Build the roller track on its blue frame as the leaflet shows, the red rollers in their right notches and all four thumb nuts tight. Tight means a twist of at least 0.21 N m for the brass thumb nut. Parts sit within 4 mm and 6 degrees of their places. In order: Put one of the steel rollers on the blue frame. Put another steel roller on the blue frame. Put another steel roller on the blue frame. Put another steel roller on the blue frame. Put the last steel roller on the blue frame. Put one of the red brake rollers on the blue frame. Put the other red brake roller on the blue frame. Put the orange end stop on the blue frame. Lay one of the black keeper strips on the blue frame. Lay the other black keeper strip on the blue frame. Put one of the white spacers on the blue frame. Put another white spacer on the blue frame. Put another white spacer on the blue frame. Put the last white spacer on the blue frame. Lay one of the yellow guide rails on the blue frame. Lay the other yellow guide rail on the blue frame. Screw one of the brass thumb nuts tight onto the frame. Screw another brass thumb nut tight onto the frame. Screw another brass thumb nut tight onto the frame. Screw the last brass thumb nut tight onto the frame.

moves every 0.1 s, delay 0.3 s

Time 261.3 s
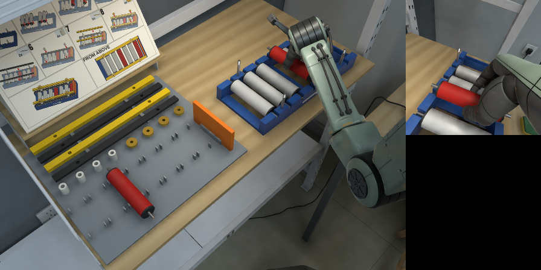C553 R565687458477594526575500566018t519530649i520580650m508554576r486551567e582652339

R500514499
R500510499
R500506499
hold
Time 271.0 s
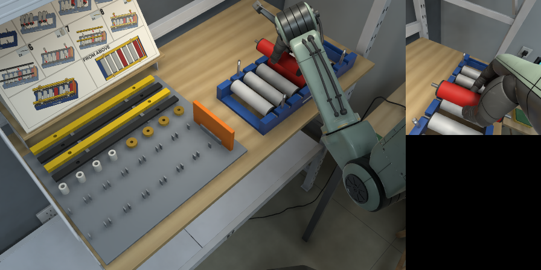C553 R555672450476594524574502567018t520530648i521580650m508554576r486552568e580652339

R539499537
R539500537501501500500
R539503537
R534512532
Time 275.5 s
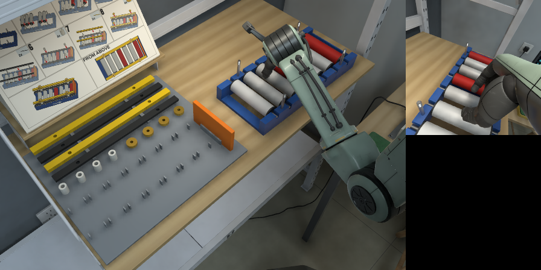C553 R547682442478594526575500566023t520527648i520585650m508553589r487549580e582653333

R459498465
R460498465499499501500
R462499467
R465500469
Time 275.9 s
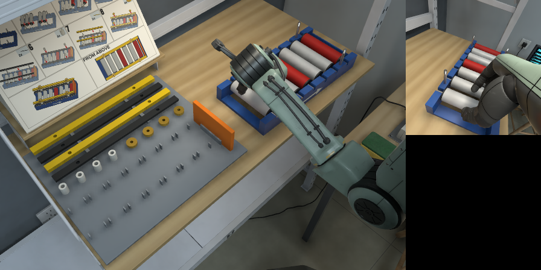C553 R529681427478594526574499567023t520527648i520585650m508553589r487549580e581653331

R470500474499499500500
R477500481
R487501489
hold
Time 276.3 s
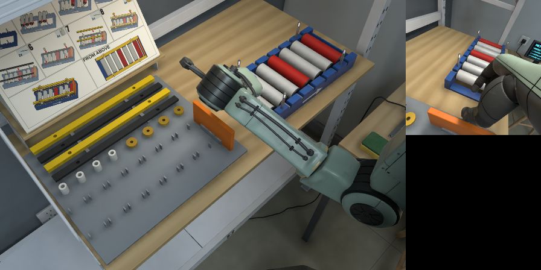C553 R513681412477594526574499567023t520527648i520585650m508553589r487549580e577652331

hold
hold
R500505500i500498500
R500511500t499504500i500494500
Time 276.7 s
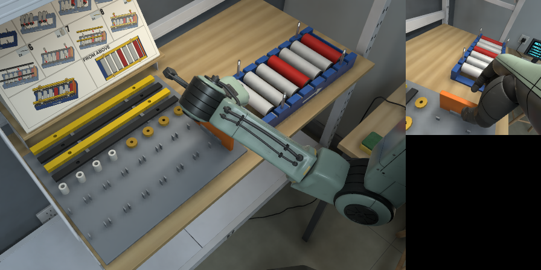C553 R506681406477594526574499568023t520527648i520585650m508553589r487549580e574652331

R501515500500499501500
R501515499
R501513499t500503501i500498500
R500510500t500499500
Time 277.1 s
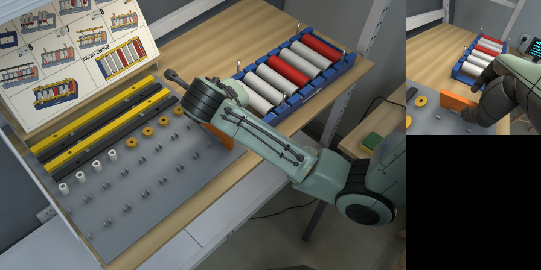C553 R506683407477594525574500568021t520528648i520583650m508553589r487549580e574652331

R500506500t501504499i501493499m500500499r500500499
Rt500502500i500499500m500500501r500499500
Ri500501500m500500501r500500501
Rr500500501
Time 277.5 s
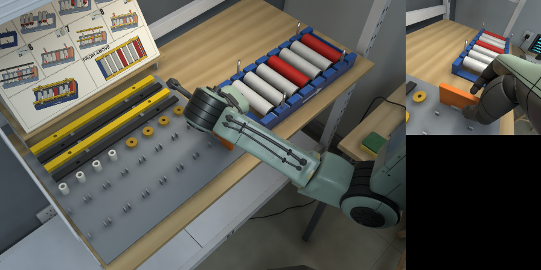C553 R507689406476594525573500568016t519531649i520579650m508553589r487549580e576652330

Rt500501500i500498500
Rt500504500i501495500
Rt500506500
Ri501495500
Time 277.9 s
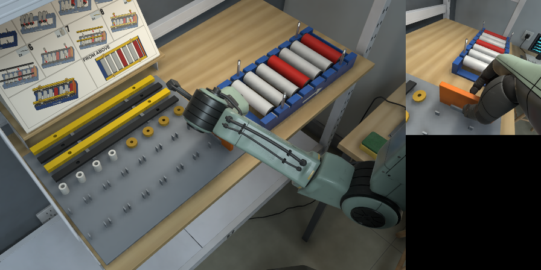C553 R507689406476594525573500568013t520533649i521578650m508553590r487548580e576652330

Rt500505500i500495500
Rt500505500i500495500
Rt500505500i500495500
Rt500501499i500498499
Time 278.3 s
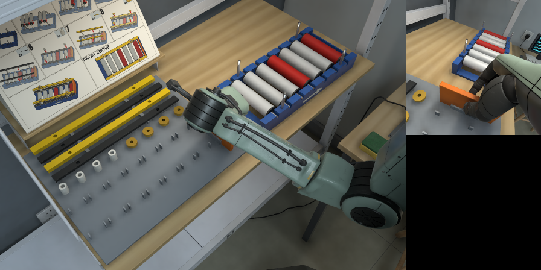C553 R507689406476594525573500568005t520538649i522573650m508553590r487548580e576652330

Rt500505498i501494498m500500498r500500498
Rt501509497i502491497m500499496r500500496
R500498500t501512496i502489496
R500489500t501511497m500500496r500500496
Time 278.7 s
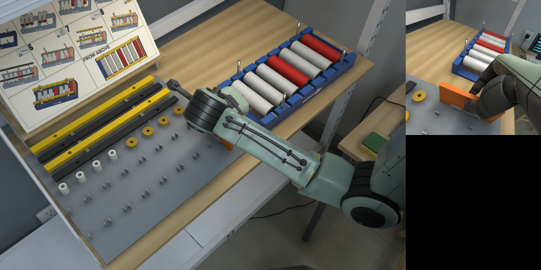C553 R507689406476594525573500568001t520541649i521569651m508553590r487548580e576652330

R501477501t501511497m500500496r500500497
R505467504m500500496r500500497
R511462510m500500496r500501497
R522467520500501500500
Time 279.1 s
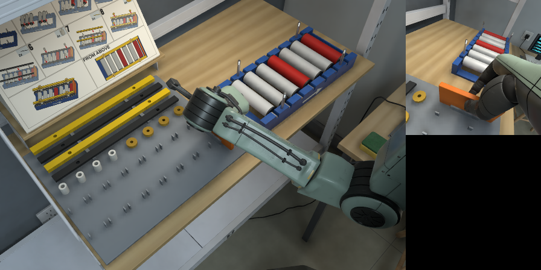C553 R507688406476594525573500568000t520542648i522568650m508552586r487548576e576652330

R532474529m500500496r500501497
R537478533
R538479533501501499500m500500497r500501497
R538480533501502499500
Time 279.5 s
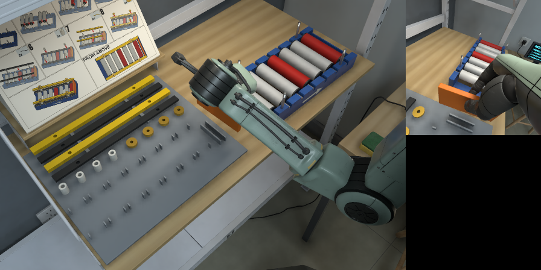C553 R512673411476594525573501568000t519542648i522568650m508553581r487549572e575652332

R538482534t502511497m500501498r500501498
R539489535
R540497536501501500500
R541500537501502500500
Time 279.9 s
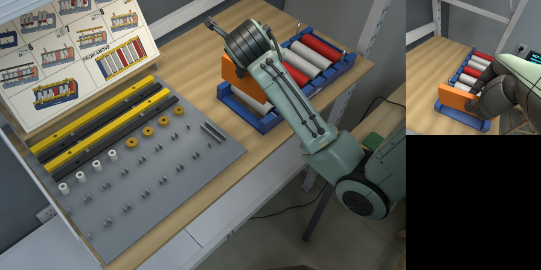C553 R528663426476594525574501567000t519542648i522568650m508553577r486550568e576652335

R541500537
R541500537
R541500536501502499500
R540500536
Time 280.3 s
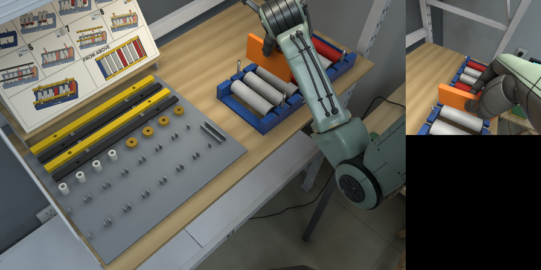C553 R546661442476594525575501566000t519542648i522568650m508554576r486551567e577652340

R540500537
R541500537501501500500
R541500537501502500500
R541500536
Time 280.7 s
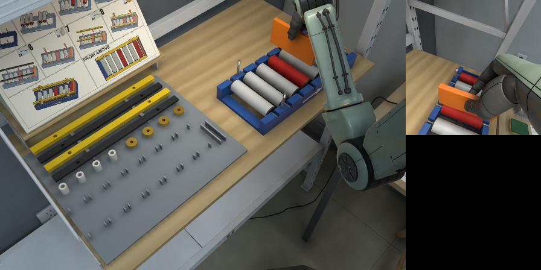C553 R564661458477594525576501565000t519543648i522568650m508554576r486551567e579650349

R540500536
R540500537501501500500
R538503535501502500500
R528519526
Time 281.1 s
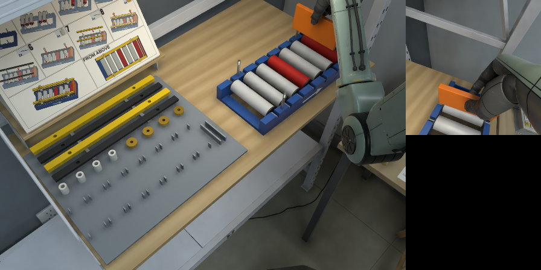C553 R582661474477594526577501564000t519543648i522568650m508554576r486551567e583647360

R516534515
R507536506501501499500
R501529502
R499517500
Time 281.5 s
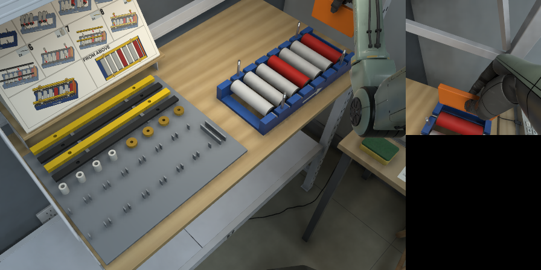C553 R598664488477594526578502563000t519543648i522568650m508554576r486551567e588642371

Rt503511497r500501500
hold
hold
hold
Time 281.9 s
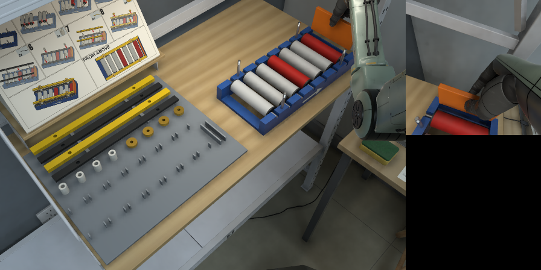C553 R600677490478594527578501562000t519543648i522568650m508554576r486551567e588643369

hold
R499500500
hold
R500500500
hold
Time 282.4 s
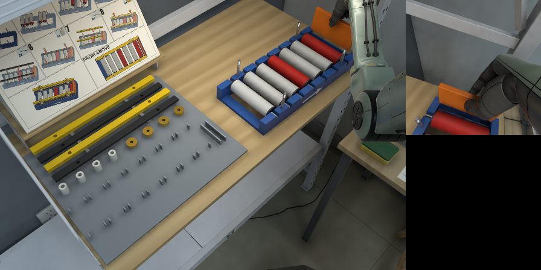C553 R600677490478594527578500562000t520543648i522568650m508554576r486552567e588643369

hold
R501504499499500501500
R502508499498500501500
R502510499
R501510499
R500510499
